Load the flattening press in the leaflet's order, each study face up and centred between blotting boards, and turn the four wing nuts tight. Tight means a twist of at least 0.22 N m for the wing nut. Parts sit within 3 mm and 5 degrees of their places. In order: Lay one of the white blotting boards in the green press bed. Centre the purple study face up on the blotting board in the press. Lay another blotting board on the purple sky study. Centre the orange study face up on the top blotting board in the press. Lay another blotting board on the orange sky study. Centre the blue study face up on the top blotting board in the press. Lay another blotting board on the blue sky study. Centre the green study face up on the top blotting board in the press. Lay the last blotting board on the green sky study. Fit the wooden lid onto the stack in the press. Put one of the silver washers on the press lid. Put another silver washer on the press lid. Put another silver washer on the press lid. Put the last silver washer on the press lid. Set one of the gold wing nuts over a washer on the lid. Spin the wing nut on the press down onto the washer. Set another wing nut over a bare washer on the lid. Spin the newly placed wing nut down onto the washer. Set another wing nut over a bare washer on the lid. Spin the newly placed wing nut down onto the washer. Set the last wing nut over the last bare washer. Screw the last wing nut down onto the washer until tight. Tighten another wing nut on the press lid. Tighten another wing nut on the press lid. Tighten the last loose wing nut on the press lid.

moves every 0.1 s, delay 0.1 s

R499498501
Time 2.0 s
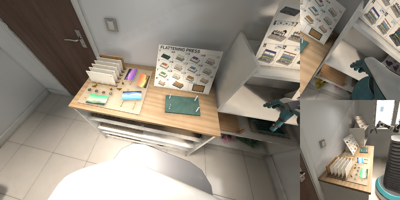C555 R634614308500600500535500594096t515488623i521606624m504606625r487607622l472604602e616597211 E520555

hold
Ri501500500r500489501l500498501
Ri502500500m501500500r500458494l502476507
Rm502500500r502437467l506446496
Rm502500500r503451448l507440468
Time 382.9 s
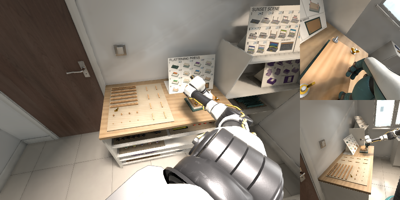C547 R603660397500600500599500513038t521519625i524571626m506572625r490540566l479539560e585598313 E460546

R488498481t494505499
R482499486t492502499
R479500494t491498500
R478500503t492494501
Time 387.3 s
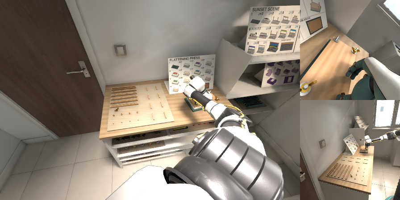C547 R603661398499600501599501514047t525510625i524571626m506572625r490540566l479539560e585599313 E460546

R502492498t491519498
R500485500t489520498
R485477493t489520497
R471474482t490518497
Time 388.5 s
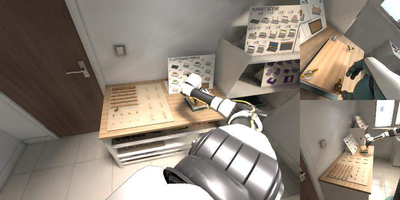C547 R593653394500600500599500513035t515522624i524571626m506572625r490540566l479539560e592591312 E460546

hold
hold
R499498499
hold
R494496499500498500500t501504500i500497500m500498500
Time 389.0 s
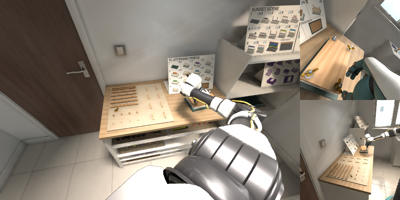C547 R593653394500600500599500513035t515522624i524571626m506572625r490540566l479539560e592591312 E460546

R486494498500494500500t501513497i499493498m500494498r500500498l500501498
R473492498499488500500t500505499i500497499m500498499r500500501l500500499
R458491498499480500500t501513497i499493498m500493498r500500499l500500498
R445490498499474501500t500499501i500501501m500500501r500500501l500500501
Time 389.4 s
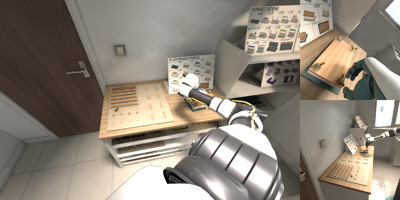C547 R585651393499600499597501525022t515530623i523566624m506568624r490540565l479539559e592591312 E460546

R439491497500470502500t501508498i500496499m500495499r500500498l500500499
R436495497500468503500t499492502i501503501m500502501r500500501l500500501
R436499498501468504500
R435502498501467504500
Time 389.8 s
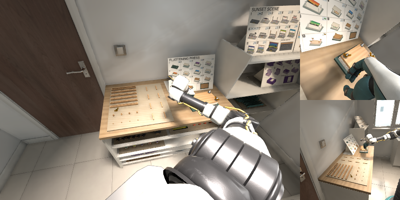C547 R561648393497600498577503563019t515532623i524565625m506566624r490540565l478539559e589598309 E460546

R436504498502468504500m500501501
R436506499502469503500
R435507499503470502500
R435508499502470501500
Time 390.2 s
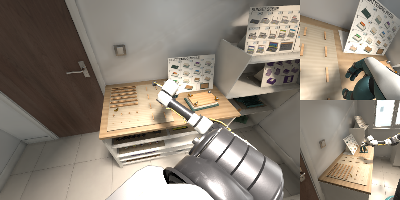C547 R538650392494600498546505588026t515527624i524567625m507568625r490540566l478539559e576614305 E460546

R436508499502471501500
R436507499501472500500
R436507498500472499500
R435507498499473498500
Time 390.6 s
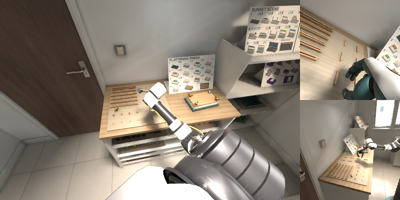C547 R508654392494600497502503600026t515527624i524567625m507568625r490540566l478539559e554626302 E460546

R435507498499472498500
R435506499499472499500
R437507499499472499500
R436508498500472499500
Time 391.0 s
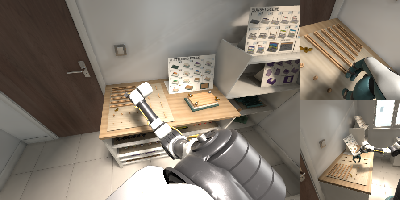C547 R482658392498600493463506593026t515527624i524567625m507568625r490540566l478539559e531627304 E460546

R437508497502472500500
R437508497503472501500
R441508496504474502500
R453506495504479502500
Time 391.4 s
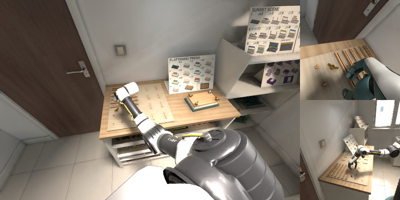C547 R456662392501600495430504571026t515527624i524567625m507568625r490540566l478539559e512621307 E460546

R466504496504485502500
R481501497503492501500
R492500498
R499499499501499500500
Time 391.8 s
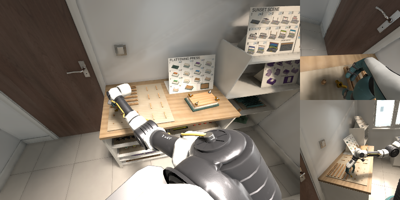C547 R443664391500600500418500557026t515527624i524567625m507568625r490540566l478539559e503615309 E460546

hold
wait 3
R501498498
R502498498
hold
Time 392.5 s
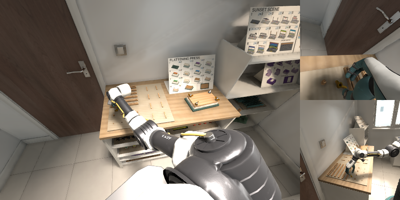C547 R443664391500600500417500556026t515527624i524567625m507568625r490540566l478539559e503615309 E460546

R501499499
hold
hold
R498503497500501500500
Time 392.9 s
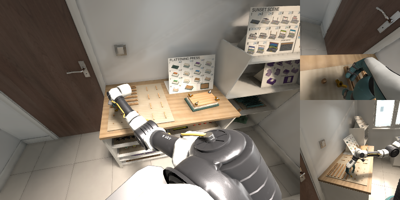C547 R444664391500600500417500556026t515527624i524567625m507568625r490540566l478539559e503615309 E460546

R496508496500502500500
R496514495500503500500
R496516497
R498514497500501500500
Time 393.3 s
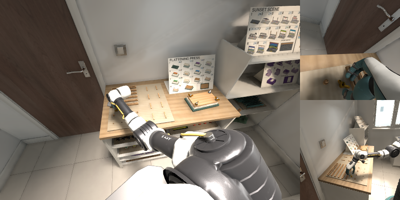C547 R443668390500600500419500558026t515527624i524567625m507568625r490540566l478539559e502616308 E460546

R499509499
hold
R501501498
hold
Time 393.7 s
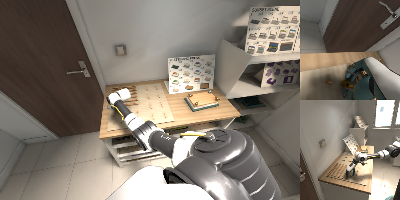C547 R442672390500600500419500559025t515527624i524567625m507566625r490540566l478539559e501615308 E460546

Rt500505500i500496500m500495500
Rm500495500
Rt500505500i500495500m500495500
Rt500504500i500495500m500495500
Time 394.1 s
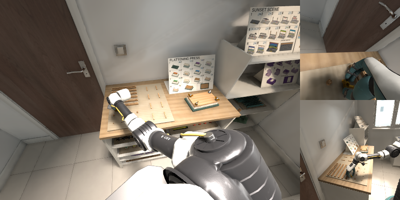C547 R442672390500600500419500559019t515530624i524564625m507564625r490540566l478539559e501615308 E460546

Rt500504500i500495500m500495500
Rt500504500i500495500m500495500
Rt500503500i500495500m500499500
Rt500500499
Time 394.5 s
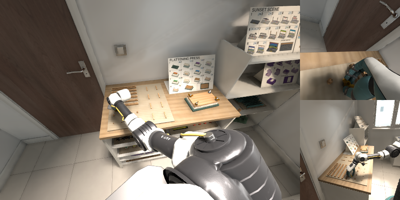C547 R442673390500600500419500559011t515533625i524558625m507559626r490540566l478539559e501615308 E460546

Rt501509497i499497499m499495498r500500499
Rt502517494i498495497m499491496r500500497l501500497
Ri498495497
R500498499t501515495i498494497r500500497
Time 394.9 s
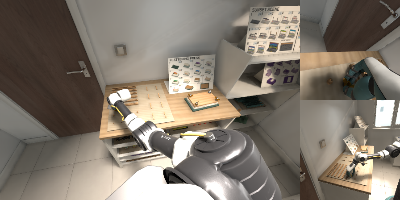C547 R442673390500600500419500559008t515534624i524557625m506558625r490540565l479539558e502615308 E460546

Ri499493498r500500497l501501498
Rr500500497l501501498
Rt500515495i499492497r500500497l500500498
R500497499i498492497m500492496r500500497l500500498
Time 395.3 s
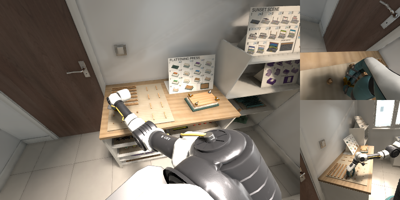C547 R442673390500600500419500559007t516535624i524557625m506558625r490540561l479540555e501615308 E460546

R500494499t500516495l500500498
R501489499m499491496r500501498l500501498
R508482501500502500500t501517494
R518476503501505500500t501518494r499501499l500501499
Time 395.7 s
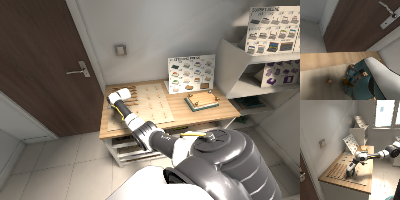C547 R443671390500600500419500559007t515535624i524557625m506557625r490540558l479540552e502616308 E460546

R534475507502510501500i498492497m500491496r499501499l500501499
R549477509502514501500t501519493i498491496
R560482511503516501500t501520492i498490496m500490495r500501499
R565485512505518502500r500501499
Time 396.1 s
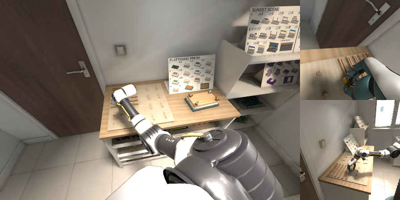C547 R455662393499600502428498569007t515535624i523557625m506558625r490541557l478541551e511621306 E460546

R565490511506518503500r500502499
R566491511506518504500
R565492511506517504500
R566492512506517503500
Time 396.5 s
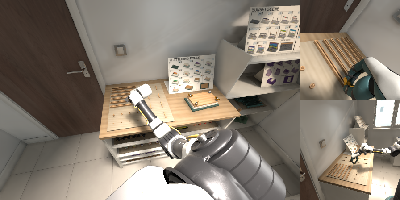C547 R482658398496599510447489584007t515536624i523557625m506558625r490543556l478542551e533627304 E460546

R565492512506517503500t500519493m500489495
R565491511505517502500
R566491511505518502500
R565492511504518501500
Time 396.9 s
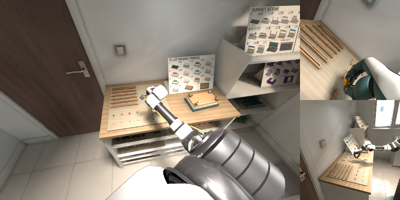C547 R505655403495598519467481592007t515536624i523557625m506558625r490543556l478542551e558624303 E460546

R562493511504517501500
R557493511504515501500
R544494508503512501500t500516494i499492497m499491496
R530495506502508501500t500513496i499493498m499492497
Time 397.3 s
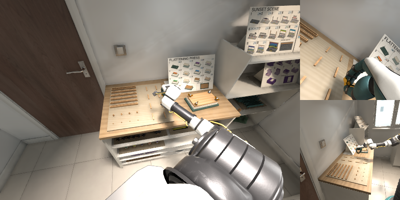C547 R534652409499597526493474596007t515536624i523557625m507557625r490543556l478542551e578614303 E460546

R514497502
Rm499492496
hold
hold
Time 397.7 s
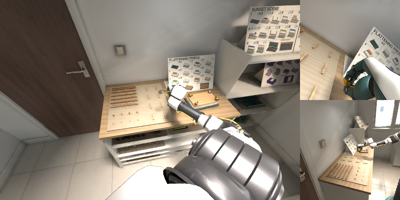C547 R542652410499596527500473596007t514535624i524556625m506557626r490543556l478542551e584609304 E460546

hold
hold
R499499500
hold
hold
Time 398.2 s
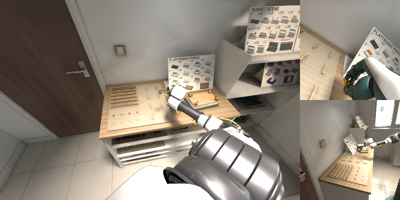C547 R542652411500596527500473596007t514535624i524556625m506557625r490543556l478542551e583609304 E460546

hold
B500498499
B500493495
R500499500 B501485490
B501476485
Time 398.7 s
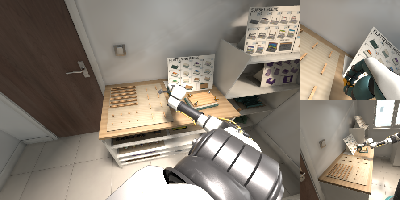C547 R542651411500596528500472596007t514535624i524556625m506557625r490543556l478542551e584609304 E460546

B501468480
B501462475
B502457472
B502454470
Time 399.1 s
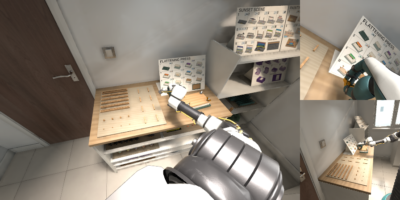C547 R543652411500596527500473596007t514535624i524556625m506557625r490543556l478542551e584609304 E460546

B501451468
B501451468
B501452469
B501455471
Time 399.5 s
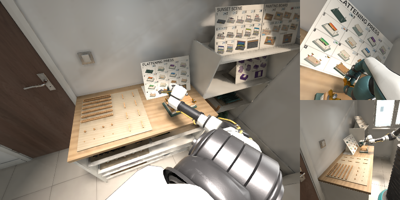C547 R543652411500596527500473596007t514535624i524556625m506557625r490543556l478542551e586609304 E460546

B501459474
B501465477
B501472481
B501479486
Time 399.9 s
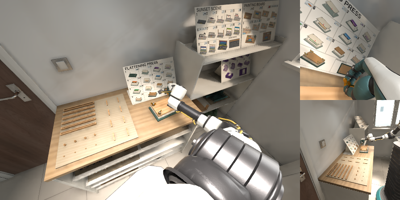C547 R542652410500596527500473596007t514535624i524556625m506557625r490543556l478542551e583609303 E460546

B501487492
hold
hold
hold
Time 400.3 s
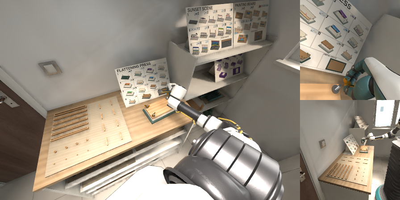C547 R541652410500596527500473596007t514535624i524556625m506557625r490543556l478542551e582609303 E460546

hold
hold
hold
hold
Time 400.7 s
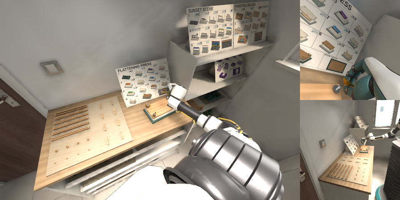C547 R542652411500596527500473596007t514535624i524556625m506557625r490543556l478542551e584609304 E460546

hold
hold
hold
R496501497500497500500
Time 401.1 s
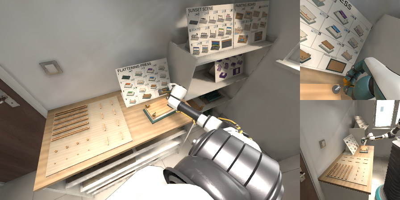C547 R542652411500596527500473596007t514535624i524556625m506557625r490543556l478542551e583609304 E460546

R494505496500495500500
R494507496500495500500
R495507497500496500500
R497505499
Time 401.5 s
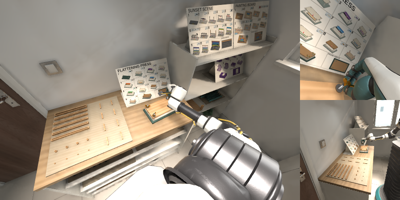C547 R541654410498596527495473596007t514535624i524556625m506557625r490543556l478542551e583610303 E460546

R498503501
R499501503498500499500i498493497m500494497
R499500503495500499500
R499499503491500499500
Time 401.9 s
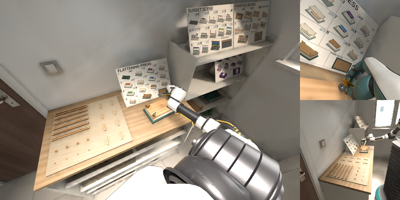C547 R540656410498596526493474596007t514535624i524556625m506557625r490543556l478542551e581612303 E460546

R499499503488500499500
R499499503487500499500t501516494i499493497m500492496
R499499502488500499500i499492497
R499499501490500499500t502518494
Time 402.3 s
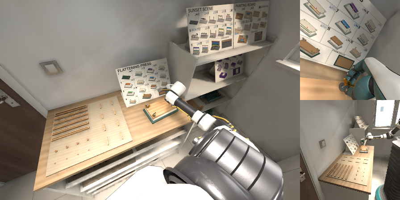C547 R540657411499599514493486599007t514535624i523556625m506558625r490543556l478542551e577611308 E460546

R499499501492500499500m500491496
R499499500i498491497
Rt502518493
hold
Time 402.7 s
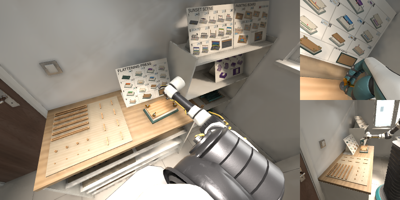C547 R540657411500600500493500600007t514535624i524556625m506558625r490543556l478542551e573611312 E460546

Rt502519493i497491496
Ri497490496m499490495
R499501499t502519493
R499503499t502520493
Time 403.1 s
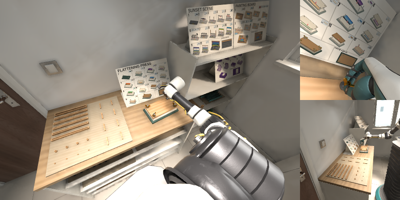C547 R540657411500600500493500600007t514535624i523556625m506558625r490543556l478542551e573611312 E460546

R500505499
R500504499
R499502499
R499500499t501515495i499492497m500492497
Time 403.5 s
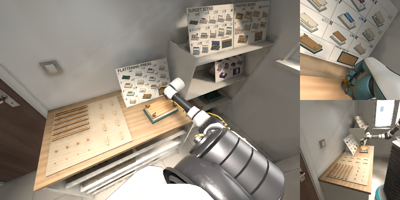C547 R540659411500600500493500600007t514535624i523556625m506558625r490543556l478542551e572612311 E460546

Rt500505498i500497499m500497499
Rt500499500i500501500m500501500
Rt500497500i500503500m500503500
Rt500496500i500505500m500505500
Rt500487500i499513500m500514500r500498503l500500503
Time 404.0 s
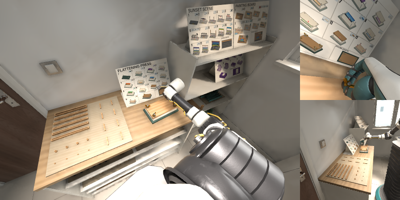C547 R540660411500600500493500600012t514532624i523559625m506560625r490543556l478542551e572612311 E460546

Rt501489500i500513500m500512500r500499503l500499503
Rt501493500i500508500m500507500r500498506l501498506
Rt500499500r500499504l500499503
Rl500500503
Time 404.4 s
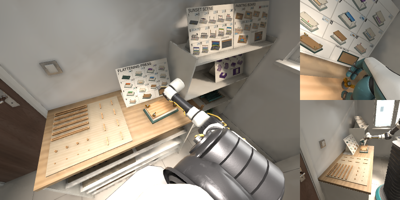C547 R540660411500600500493500600035t515521624i523571625m506572625r490541561l479540556e572612311 E460546

Rr500500502l500500502
Rr500500502
Rr500500502
Rr500500502l501500501
hold
R498498500r500499501
R492498504l500499501
R486498509
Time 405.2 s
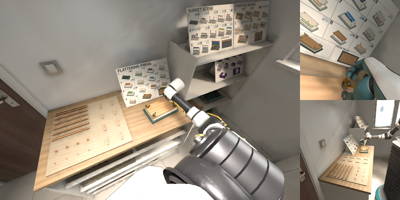C547 R540660411500600500493500600035t515522624i523571625m506572625r490541565l479540559e571612311 E460546

R485498514
R489498517500500500500
R498498518
R507498517
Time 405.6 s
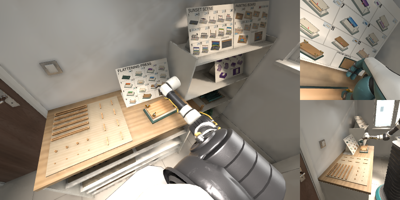C547 R535660417500600500493500600037t515520625i523571625m506572625r490540566l479539560e562614315 E460546

R514498513
R518498506t500505499
R519498498
R519498490t497504499
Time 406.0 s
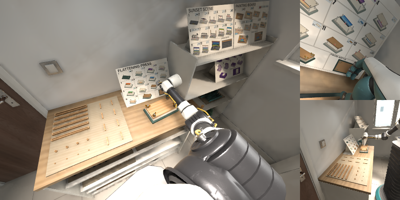C547 R538660422500600500493500600038t517519625i523571625m506572625r490540566l479539560e560611319 E460546

R514498483t495502500
R508499479t493500500
R499500478t493496500
R490500480t495493501
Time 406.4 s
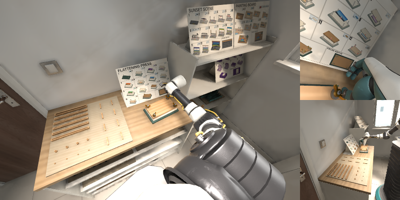C547 R544659419500600501493499600028t518528623i523571625m506572625r490540566l479539560e569610315 E460546

R482499487t498493501
R478499495t501494501
R480499505t503496501
R484498512t505497501
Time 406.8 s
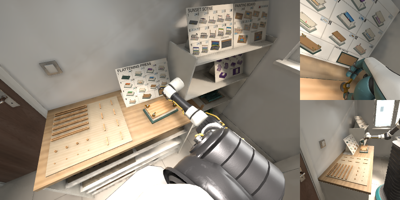C547 R538660413500600500493500600035t509522624i523571625m506572625r490540566l479539560e568613312 E460546

R491498517t506500500
R498498519t506503500
R508498517t504505500
R514498512t503508499
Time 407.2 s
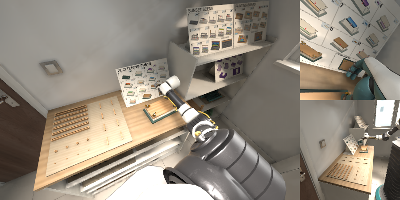C547 R535660419500600500493500600042t514515625i523571625m506572625r490540566l479539560e559613317 E460546

R519498504t501508499
R520498497t498508499
R519498489t496506499
R514499482t493503500
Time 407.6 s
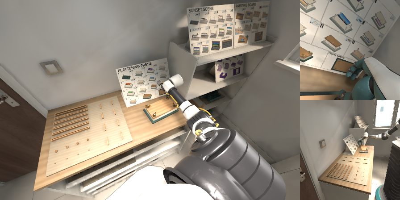C547 R541660422500600500493500600034t521522624i523571625m506572625r490540566l479539560e562611318 E460546

R505500478t492500500
R497500478t491495501
R489500482t493491501
R482499488t497491501
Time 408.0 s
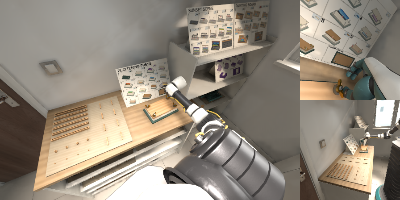C547 R543660415500600500493500600027t514530623i523571625m506572625r490540566l479539560e570611313 E460546

R478499497t500492501
R480499506t503494501
R485499514t505496501
R492498517t507499500
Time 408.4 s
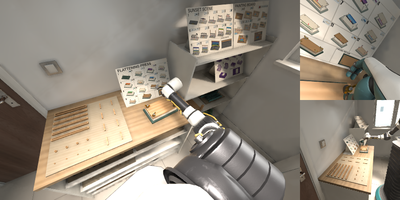C547 R536660414500600500493500600038t508519624i523571625m506572625r490540566l479539560e565614313 E460546

R501498518t507503500
R509498517t505506500
R515498511t503508500
R519498504t501510499
